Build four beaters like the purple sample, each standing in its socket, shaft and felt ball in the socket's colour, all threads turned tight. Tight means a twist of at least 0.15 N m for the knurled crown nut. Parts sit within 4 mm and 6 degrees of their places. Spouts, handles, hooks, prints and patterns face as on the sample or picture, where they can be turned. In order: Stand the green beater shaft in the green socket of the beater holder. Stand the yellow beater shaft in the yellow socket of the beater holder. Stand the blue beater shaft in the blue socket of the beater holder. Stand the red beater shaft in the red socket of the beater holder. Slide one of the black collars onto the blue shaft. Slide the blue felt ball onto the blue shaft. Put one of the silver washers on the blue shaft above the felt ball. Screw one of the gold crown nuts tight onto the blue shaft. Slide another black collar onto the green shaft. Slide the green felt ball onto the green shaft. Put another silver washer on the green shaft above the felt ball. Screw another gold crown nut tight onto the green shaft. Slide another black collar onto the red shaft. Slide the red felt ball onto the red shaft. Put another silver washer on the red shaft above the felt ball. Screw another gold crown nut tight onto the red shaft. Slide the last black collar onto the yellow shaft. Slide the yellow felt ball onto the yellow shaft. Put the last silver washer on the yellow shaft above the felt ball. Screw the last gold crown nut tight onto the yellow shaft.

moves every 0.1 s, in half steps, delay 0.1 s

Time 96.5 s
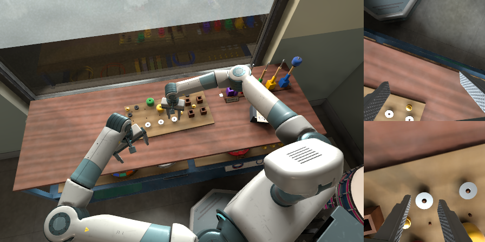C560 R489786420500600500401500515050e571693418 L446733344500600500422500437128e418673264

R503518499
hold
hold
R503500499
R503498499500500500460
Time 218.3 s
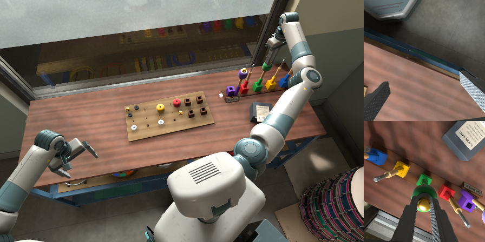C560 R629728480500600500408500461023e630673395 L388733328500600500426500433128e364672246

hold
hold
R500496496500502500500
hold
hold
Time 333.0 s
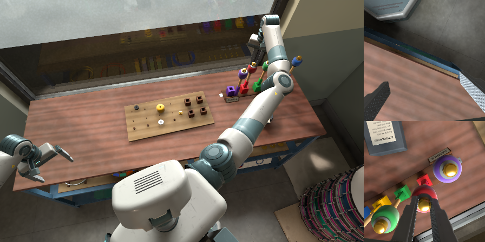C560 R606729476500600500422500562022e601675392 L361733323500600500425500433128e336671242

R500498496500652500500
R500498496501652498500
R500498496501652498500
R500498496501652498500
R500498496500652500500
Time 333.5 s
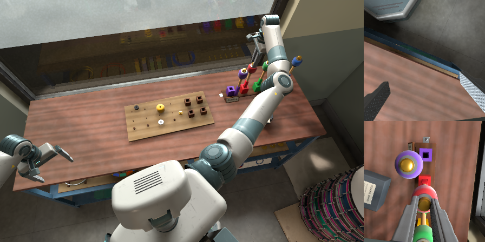C560 R606729476500600500513500599022e601675392 L361733323500600500425500433128e336671242

R500498496500652500500
R500498496500652500500
R499498497500652500500
R500498496501652498500
R500498496501652498500
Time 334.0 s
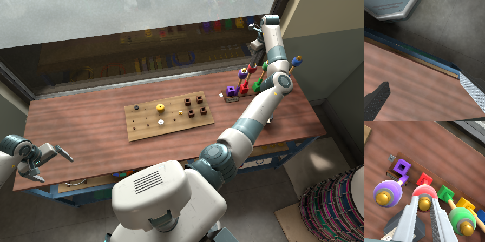C560 R606729476500600499596500529022e600675392 L361733323500600500425500433128e336671242

R500498496501652498500
R502498496500652500500
R502498496501652498500
R500498496501652498500
R500498496501652498500e501498503
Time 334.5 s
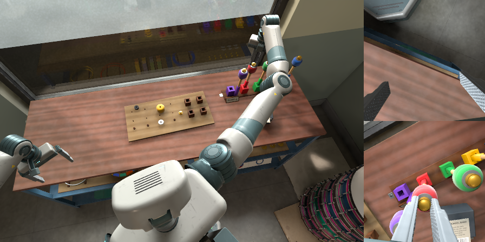C560 R606729476499600499580500440022e600676392 L361733323500600500425500433128e336671242

R500498496501652498500
R502498496500652500500
R500498496500652500500
R500498496500654500500
R500498496500654500500
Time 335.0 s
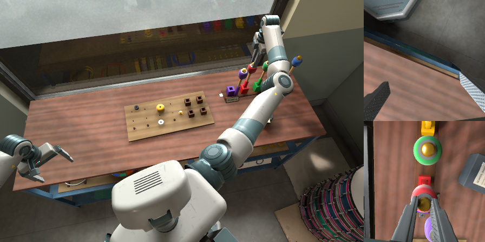C560 R606729476500600500489500401022e601675392 L361733323500600500425500433128e336671242

R500498496500652500500
R500498496500652500500
R500498496500644500500
R500498496500610500500
R500498496500570500510
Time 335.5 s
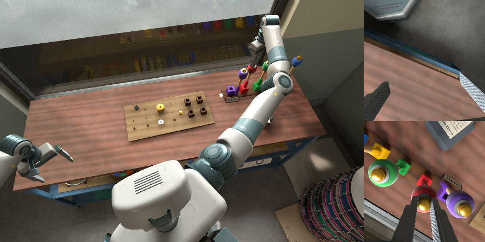C560 R606729476500600500410500457022e601675392 L361733323500600500425500433128e336671242

R500498496500534500509
hold
hold
hold
hold
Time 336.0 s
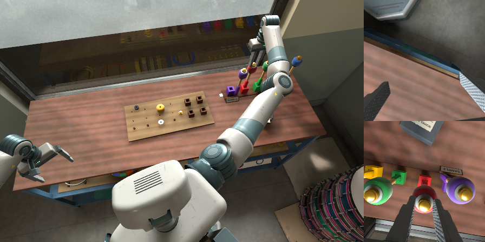C560 R606729476500600500402500478031e601675392 L361733323500600500425500433128e336671242

R499498497500452500500
R499498497500406500500
R500496496500368500500
R500496496500354500500
R500496496502350501500
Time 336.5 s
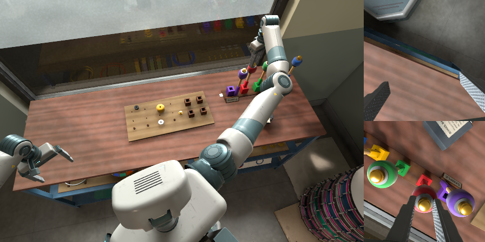C560 R606729476500600499430499428031e600676392 L361733323500600500425500433128e336671242

R500496496502348501500
R500498496502348501500
R500498496500346500500
R500498496500346500500
R499496497500346500500
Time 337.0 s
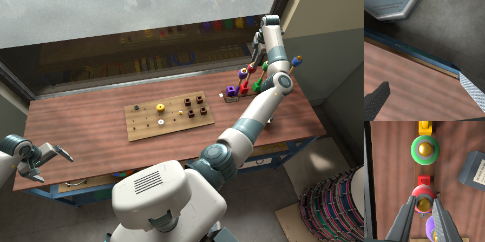C560 R606729476500600499527500404031e601675392 L361733323500600500425500433128e336671242

R502496496500348500500
R500496496502348501500
R500498496502348501500
R500498496502346501500
R499496497500346500500
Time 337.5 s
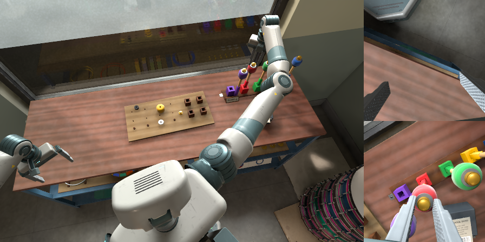C560 R606729476500600500597500475031e601675392 L361733323500600500425500433128e336671242

R499496497500346500500
R499496497500348500500
R500498496500348500500
R502498496500348500500
R500498496500346500500
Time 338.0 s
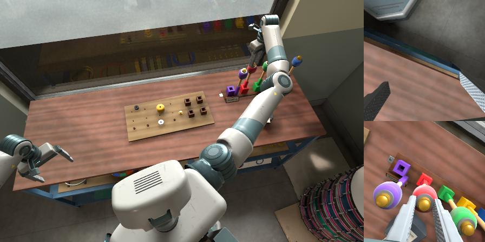C560 R606729476500600500570500571031e601675392 L361733323500600500425500433128e336671242

R500496496500346500500
R500496496500346500500
R500496496500348500500
R500498496500348500500
R500498496499348502500
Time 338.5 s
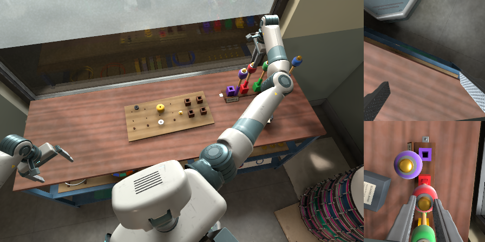C560 R606729476501600500474500597031e601675392 L361733323500600500425500433128e336671242

R500498496499348502500
R500496496500348500500
R500496496500354500500
R500496496500392500500
R500498496500438500500
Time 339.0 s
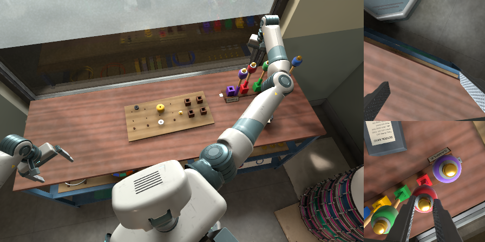C560 R606729476500600500405500531031e601675392 L361733323500600500425500433128e336671242

R500498496
R500498496500494500469
hold
R500496496500500500500
hold
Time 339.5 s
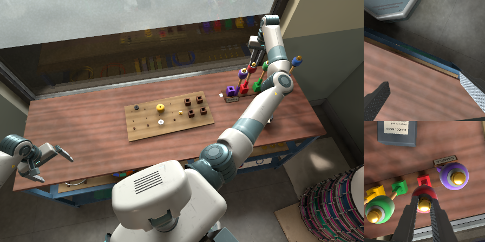C560 R606729476500600500402500520022e601675392 L361733323500600500425500433128e336671242

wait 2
R500496496500546500500
R500496496500592500500
R500496496500632500500
R500498496501646498500
R500498496501650498500
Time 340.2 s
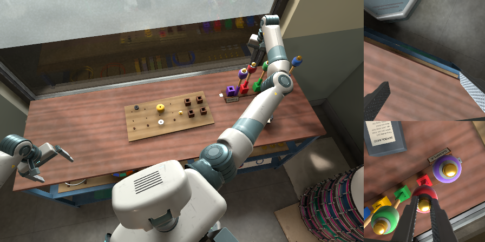C560 R606729476500600500422500563022e601675392 L361733323500600500425500433128e336671242

R500498496501652498500
R502498496500652500500
R502498496500652500500
R500498496500652500500
R500498496501652498500
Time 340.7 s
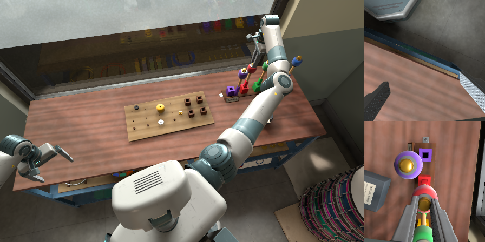C560 R606729476500600500514500599022e601675392 L361733323500600500425500433128e336671242

R500498496501652498500
R500498496500652500500
R500498496500652500500
R500498496500652500500e498498504
R500498496500652500500
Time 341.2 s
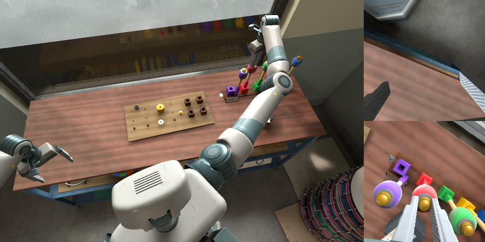C560 R606729476500600500592500538022e601675392 L361733323500600500425500433128e336671242

R500498496500652500500
R500498496500652500500
R500498496501652498500
R500498496501652498500
R500498496500652500500
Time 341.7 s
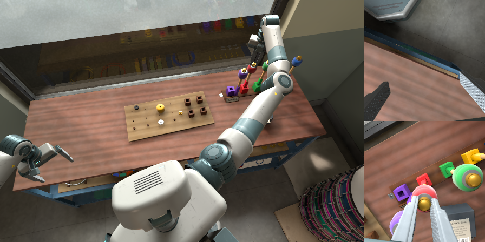C560 R606729476500600500580500440022e601675392 L361733323500600500425500433128e336671242

R502498496500652500500
R502498496500652500500
R500498496500652500500
R500498496500652500500
R500498496500652500500
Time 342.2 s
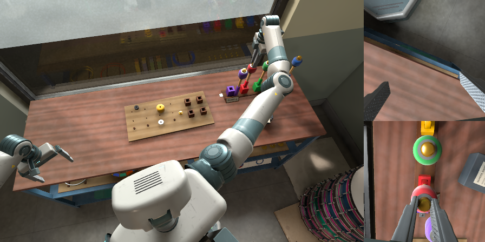C560 R606729476500600500489500401022e601675391 L361733323500600500425500433128e336671242

R500498496500652500500
R500498496500652500500
R500498496500646500500
R500498496500610500500
R500498496500570500510
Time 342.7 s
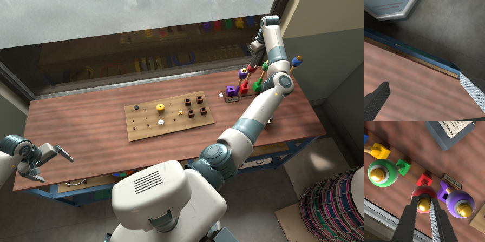C560 R606729476500600500409500458022e601675391 L361733323500600500425500433128e336671242

R500498496500532500509
hold
hold
hold
hold
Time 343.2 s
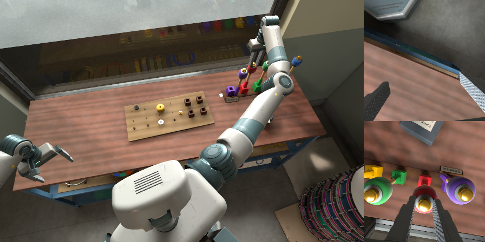C560 R606729476500600500402500478031e601675391 L361733323500600500425500433128e336671242

R500498496500454500500
R500498496500408500500
R500498496500368500500
R499496497500354500500
R499496497500348500500
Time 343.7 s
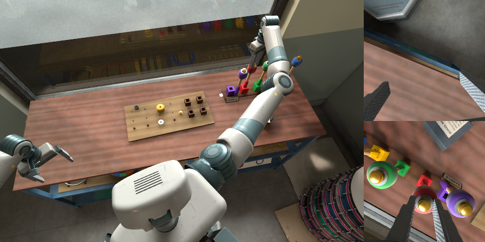C560 R606729476500600500430500428031e601675392 L361733323500600500425500433128e336671242

R499496497500348500500
R500496496500346500500
R502498496502348501500
R502498496502346501500
R502498496502348501500
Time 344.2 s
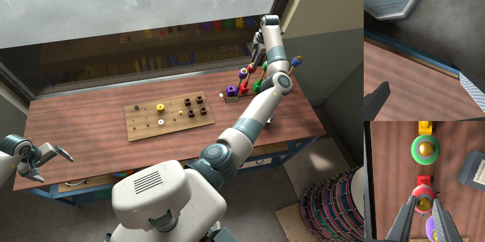C560 R606729476500600500527500404031e601675392 L361733323500600500425500433128e336671242

R500496496500346500500
R500496496500348500500
R497496497500346500500
R499496497502348501500
R500498496502346501500
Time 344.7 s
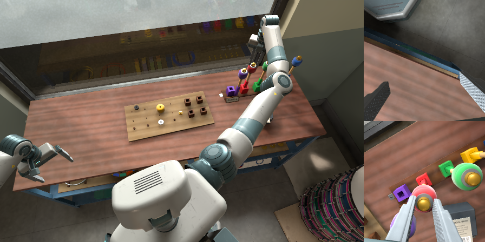C560 R605729476500600499597500475031e600675392 L361733323500600500425500433128e336671242

R502498496502348501500
R500498496500348500500
R500496496500348500500
R500496496500346500500
R500496496500346500500
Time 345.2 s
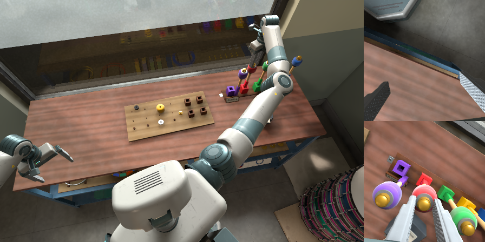C560 R606729476500600500570500571031e601675392 L361733323500600500425500433128e336671242

R500498496500346500500
R500498496500348500500
R500498496500348500500
R500496496500348500500
R500496496500348500500
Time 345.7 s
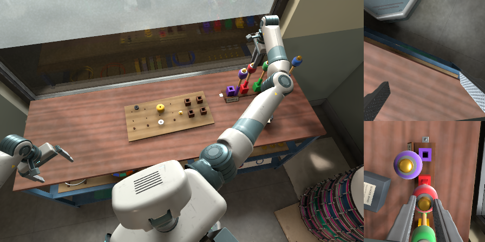C560 R606729476500600500474500597031e601675392 L361733323500600500425500433128e336671242

R500496496500346500500
R500496496500346500500
R500498496500354500500
R500498496500394500500
R500498496500440500500
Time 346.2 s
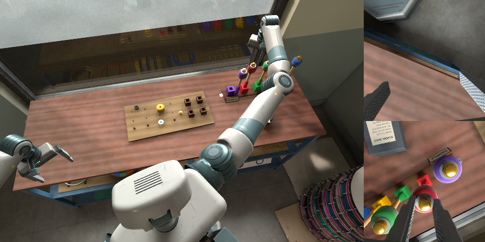C560 R606729476500600500405500531031e601675391 L361733323500600500425500433128e336671242

hold
R500496496500492500469
hold
hold
hold
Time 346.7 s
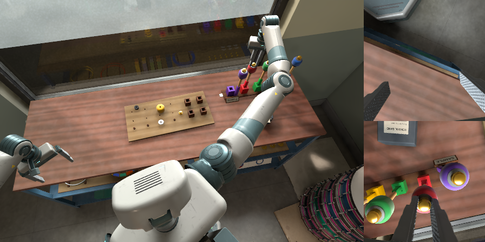C560 R606729476500600500402500520022e601675391 L361733323500600500425500433128e336671242

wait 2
R500496496500544500500
R500498496500586500500
R500498496500620500500
R500498496500632500500
R500498496500638500500
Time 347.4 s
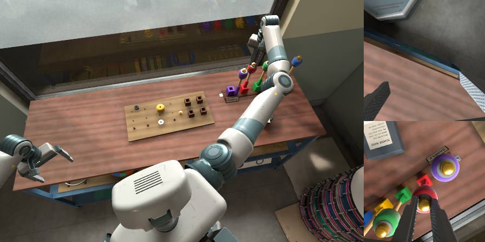C560 R606729476500600500426500567022e601675392 L361733323500600500425500433128e336671242

R500498496500640500500
R500498496500640500500
R500498496501640498500
R500498496501638498500
R502498496501640498500
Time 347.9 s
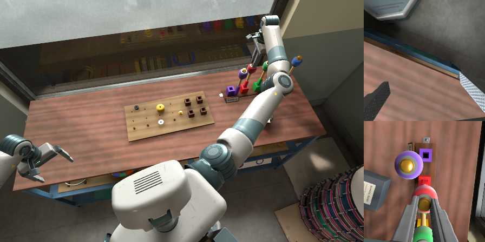C560 R606729476500600500511500599022e601675392 L361733323500600500425500433128e336671242

R502498496500640500500
R500498496500640500500
R499498497500640500500
R500498496500638500500e498498504
R500498496500640500500
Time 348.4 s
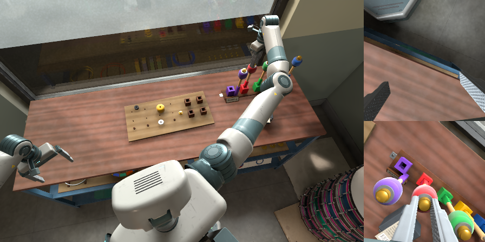C560 R606729476500600499587500549023e600675392 L361733323500600500425500433128e336671242

R500498496501634498500
R499498497501600498500
R501498498501558498500
hold
hold
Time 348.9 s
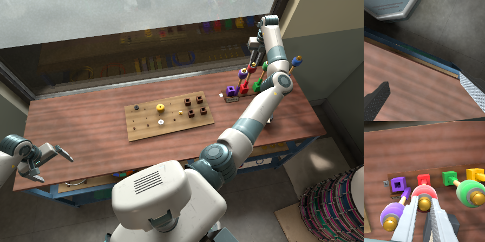C560 R606729476500600499599500490022e600675392 L361733323500600500425500433128e336671242

R500498496502504501500
hold
hold
hold
hold
R502498496500544500500
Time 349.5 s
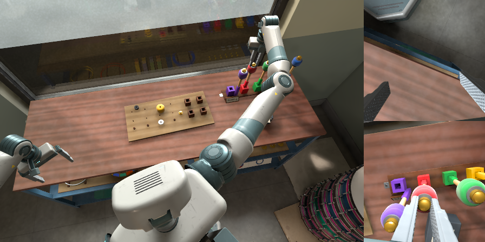C560 R606729476500600500599500489022e601675391 L361733323500600500425500433128e337671242

R502498496500588500500
R502498496500626500500
R500498496500634500500
R500498496500600500500
R500496496500558500500
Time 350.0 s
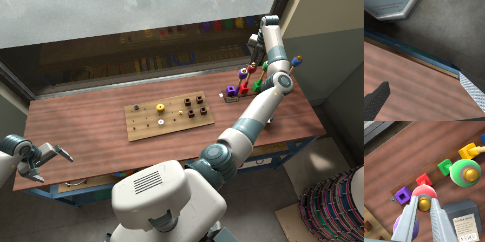C560 R606730476500600500575500434023e601675392 L361733323500600500425500433128e336671242

hold
hold
hold
hold
R500496496500502500517
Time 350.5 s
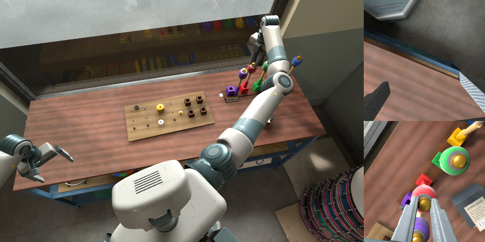C560 R606730476500600500563500422023e601675392 L361733323500600500425500433128e336671242

hold
hold
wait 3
R500498496
R500494496500498500500
R496476494501486498500
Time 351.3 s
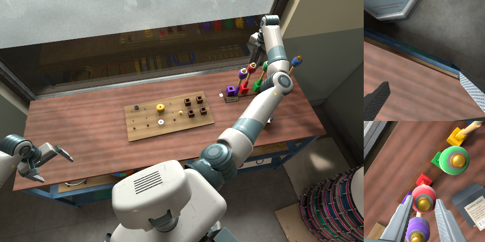C560 R606729476500600500562500422040e601675392 L361733323500600500425500433128e336671242

R486456492501472498500
R452446480502462501500
R417448466502456501504
R384464455500454500500
R367480450500454500500
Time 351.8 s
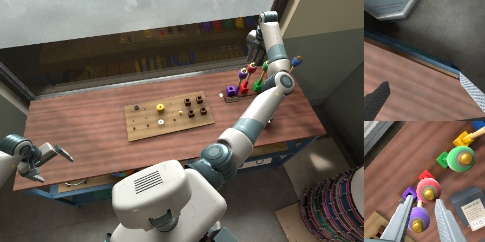C560 R598722473500600501577500436044e604673389 L361733323500600500425500433128e336671242

R356494450497454501500
R354504451499456502500
R352510455499454502500
R354514456499454502500
R352518460499454502500
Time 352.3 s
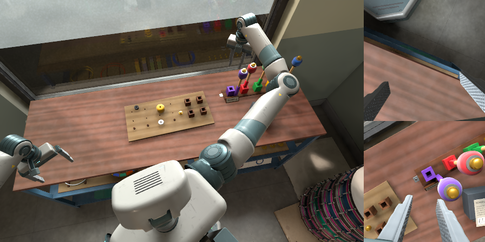C560 R570722465501600501593499463044e604673389 L361733323500600500425500433128e336671242

R354520460499454502500
R353522462499454502500
R355524465499456502500e436540545
R354526467499456502500e427542546
R353528468499456502500e420542548
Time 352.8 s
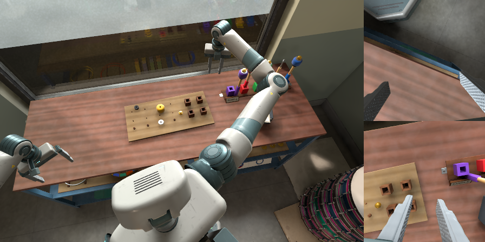C560 R541726458501600500600500493044e594681397 L361733323500600500425500433128e336671242

R355530469499454502500
R355532469500454500500
R356534472500454500500e402538544
R355536474500454500500e400528544
R356538476500454500500
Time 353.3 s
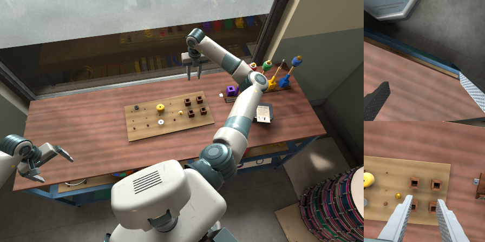C560 R512733453501600500597499524044e577688405 L361733323500600500425500433128e336671242

R358540477499454502500
R358542477499456502500e390524531
R358546477499456502500e390516527
R359550480502456501500e387516523
R361554480502454501500
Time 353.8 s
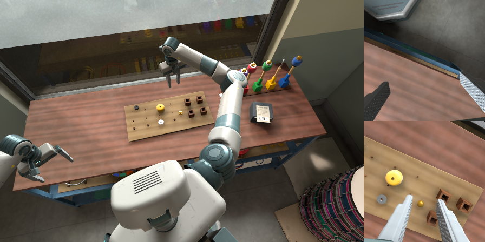C560 R484742449500600499585500553044e556692412 L361733323500600500425500433128e337671242

R363558481502454501500
R365560482502454501500
R367566483501454503500
R370570484501454503500
R375576484501454503500
